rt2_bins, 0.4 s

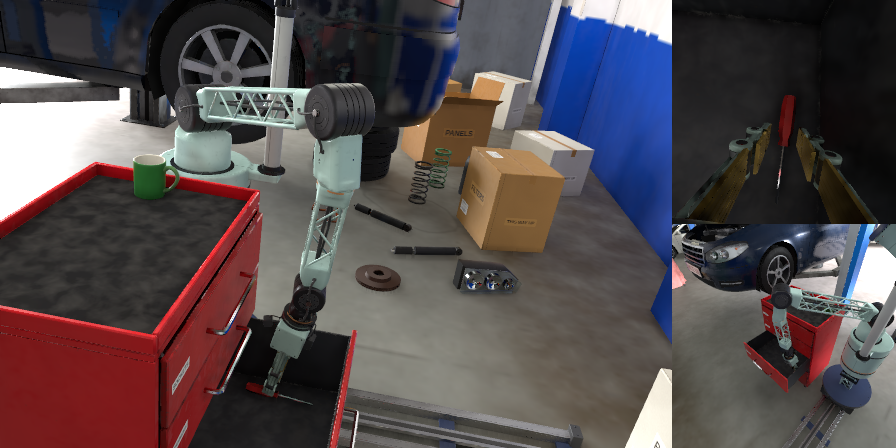R 436 352 63, -9 -22 -97, -99 12 6, 45. Camera 1754 537 1189, -91 -5 -42, -11 99 13

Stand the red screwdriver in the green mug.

0 124 120 106 128 128 128 190
